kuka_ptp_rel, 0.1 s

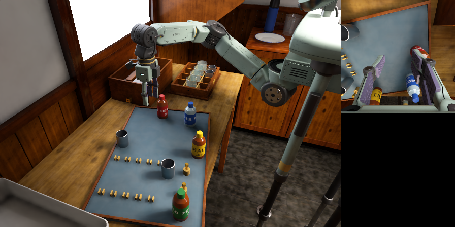R joints 9 116 -82 84 -64 100 68, 640 326 149, -1 -1 -100, 21 -98 0, 55. Torso joints 584. Base. Camera 120 952 665, 45 -67 -59, -83 -55 -1

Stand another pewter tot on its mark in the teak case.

PTP_REL {A1 -4.01, A2 -0.63, A3 -1.83, A4 -3.62, A5 -0.94, A6 -0.24, A7 -0.18}
